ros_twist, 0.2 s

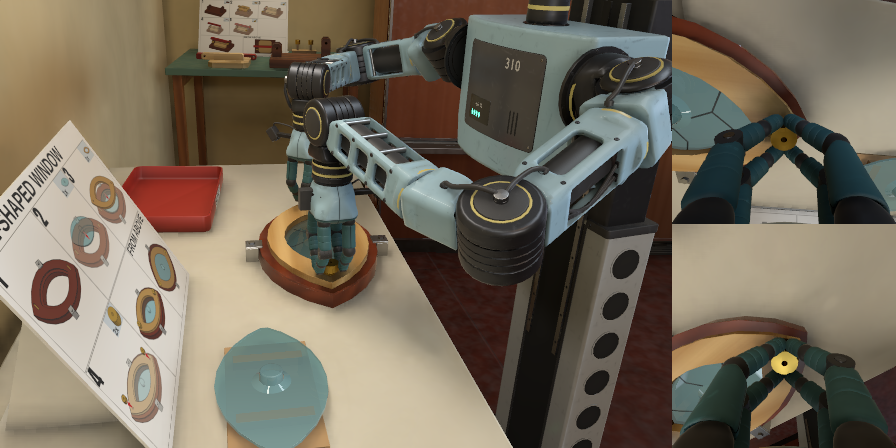R 356 -249 61, 0 0 -100, -73 -69 0, 0, tips 20 -5 132, 19 9 131, -19 7 131, -19 -7 131. L 407 32 61, 0 1 -100, 6 100 1, 0, tips 19 7 131, 19 -8 131, -19 -7 132, -19 8 131. Base. Camera 686 822 493, -31 -86 -40, -94 33 3

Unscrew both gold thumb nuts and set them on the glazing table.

right_twist: {linear: {x: 0.000, y: -0.008, z: 0.065}, angular: {x: 0.00, y: 0.00, z: -0.04}}
right_gripper: {position: 0.000}
right_thumb: {thumb_x: 0.000, thumb_y: 0.000, thumb_z: 0.000}
right_index: {index_x: 0.000, index_y: 0.000, index_z: 0.000}
right_middle: {middle_x: 0.000, middle_y: 0.000, middle_z: 0.000}
right_ring: {ring_x: 0.000, ring_y: 0.000, ring_z: 0.000}
left_twist: {linear: {x: -0.002, y: 0.008, z: 0.064}, angular: {x: 0.00, y: 0.00, z: -0.02}}
left_gripper: {position: 0.000}
left_thumb: {thumb_x: 0.000, thumb_y: 0.000, thumb_z: 0.000}
left_index: {index_x: 0.000, index_y: 0.000, index_z: 0.000}
left_middle: {middle_x: 0.000, middle_y: 0.000, middle_z: 0.000}
left_ring: {ring_x: 0.000, ring_y: 0.000, ring_z: 0.000}
cmd_vel: {linear: {x: 0.000, y: 0.000}, angular: {z: 0.00}}
